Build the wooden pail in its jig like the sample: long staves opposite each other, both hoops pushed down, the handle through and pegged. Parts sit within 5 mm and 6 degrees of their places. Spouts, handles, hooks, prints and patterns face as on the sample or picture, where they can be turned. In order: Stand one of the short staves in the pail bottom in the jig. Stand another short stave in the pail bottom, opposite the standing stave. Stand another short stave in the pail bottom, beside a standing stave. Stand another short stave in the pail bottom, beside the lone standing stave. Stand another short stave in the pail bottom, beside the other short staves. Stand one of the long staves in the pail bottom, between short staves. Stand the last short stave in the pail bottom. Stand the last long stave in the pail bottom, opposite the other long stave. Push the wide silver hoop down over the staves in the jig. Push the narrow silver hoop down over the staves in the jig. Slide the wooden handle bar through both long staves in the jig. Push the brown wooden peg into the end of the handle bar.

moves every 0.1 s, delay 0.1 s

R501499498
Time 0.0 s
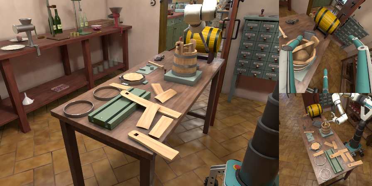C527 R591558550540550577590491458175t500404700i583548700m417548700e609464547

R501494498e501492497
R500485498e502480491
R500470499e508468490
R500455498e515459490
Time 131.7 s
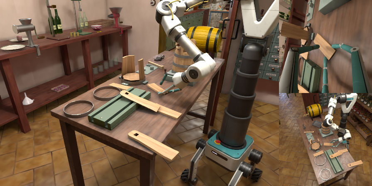C527 R533624504455561565528579445048t500472699i528514700m472514700e535523522

R502501498t500501499i492497498m508497498
R502501498t500505498i486495496m514495496
R502501498t500508498i485494496m515494496
R502501499
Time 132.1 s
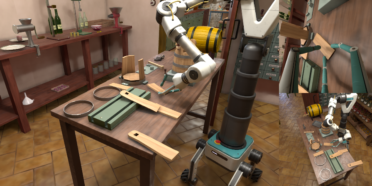C527 R533624503455561565528579445043t500476697i528512699m472511699e535523522

hold
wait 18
Rt500497501i489499498m511499498
Rt500490502i498504500m503504500
Rt500485503i505508501m496508501
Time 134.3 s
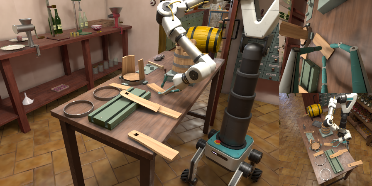C527 R533625503455562565528579445041t500478697i527510698m472510699e535524522

Rt500487502i506509501m495509501
Ri505508501m495509501
Ri505507501m497505500
Ri505508501m499501500
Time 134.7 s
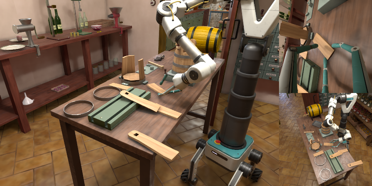C527 R533625503455561565528579445061t500462700i531515699m467519700e535523522

Ri505508501
R502499500i506509501
Ri506510501m500499500
R502498500i506510501
Ri506510501m501499500
Ri507511501m501500500
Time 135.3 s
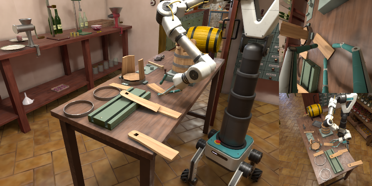C527 R533624503455561565528579445063t500462700i532517699m466519700e535523522

Rt500502500i502506501m502499500
Rt500508500i495499501m506497500
R502501500t500512500i490496501m511494500
R501501500t500512500i489495500m511494500
R501502500t500501499i496499499m504499499
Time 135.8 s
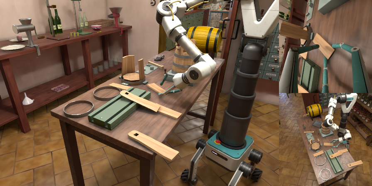C527 R534624503455562565528579445050t500472700i529515700m471515700e535523522

R501502500t500501498i491497497m509497497
R501503500t500505497i485495495m515494495
Rt500508498i484494496m517493496
R501502500t500505499m516495496
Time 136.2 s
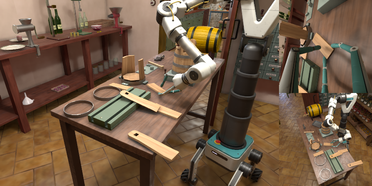C527 R533625503455562565528579445045t500476697i529512699m471512699e535524521

hold
hold
hold
hold
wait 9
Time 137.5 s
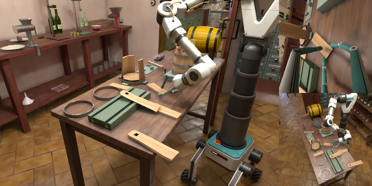C527 R533626503455562565528579445040t500481697i529509698m471509699e535524521

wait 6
R500495501497500498500
R500489502493499496500
R498481505488499492500
R497473507483499489500
R495468509480499486500
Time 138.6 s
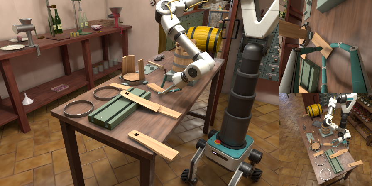C527 R533624503457566561531574441040t500481697i529509699m472510699e533521526

R495466510478499485500
R494466512477499484500e487463583
R494467513477499485500
R493468514477499485500
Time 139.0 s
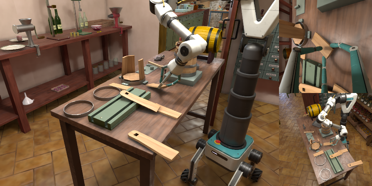C527 R532616505468584544542554427040t500481697i529509699m472510699e526510548

R492470515477499485500
R491472516477499485500
R490474518478499485500
R489476519477499485500
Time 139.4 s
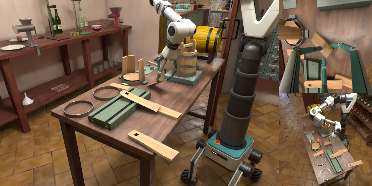C527 R530608508483596522549527417040t500481697i529509699m472510699e527502575

R488478520477499485500
R488481522477499485500
R487483522477499485500
R487487523478500485500
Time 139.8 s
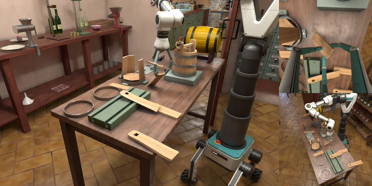C527 R527601513501600495552495415040t500481697i529509699m472510699e540498605

R486489523478500485500
R487491523478500485500
R487492522478500486500
R489493520480500488500
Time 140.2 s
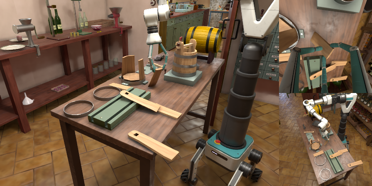C527 R524598518515596475550471419040t500481697i529509699m472510699e547497616

R490493517482500490500
R493492514486500492500
R495491510489500494500
R497491507492500496500
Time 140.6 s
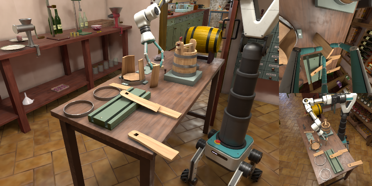C527 R521596523527586457545449427040t500481697i529509699m472510699e553497622

R498492504495500497500
hold
hold
hold
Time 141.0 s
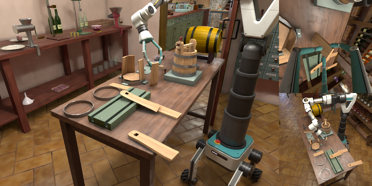C527 R520594524530582451543442430040t500481697i529509699m472510699e554497623

R502498500
hold
hold
hold
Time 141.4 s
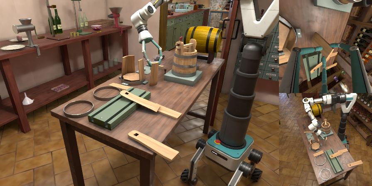C527 R520594524530582451543442430040t500481697i529509699m472510699e554497623

hold
hold
hold
hold
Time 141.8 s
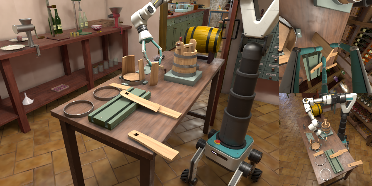C527 R520593524530582451543442430040t500481697i529509699m472510699e554497623

hold
hold
hold
hold
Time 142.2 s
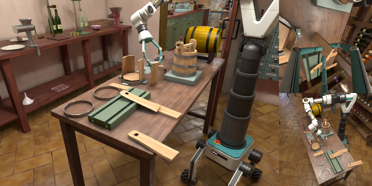C527 R520593524530582451543442430040t500481697i529509699m472510699e554497623

hold
hold
hold
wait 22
R500489500500501500500
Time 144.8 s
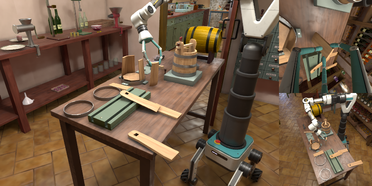C527 R520593524530582451543442430040t500481697i529509699m472510699e554497623

R497478500500502500500
R486468499499506500500
R475465497499509500500
R460471496499514500500
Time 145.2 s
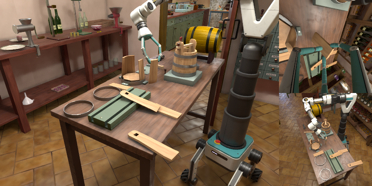C527 R517586524528581449539442429040t500481697i529509699m472510699e556496625

R450479496498517499500
R446492503498518499500
R450502512498517499500
R464508517499513500500
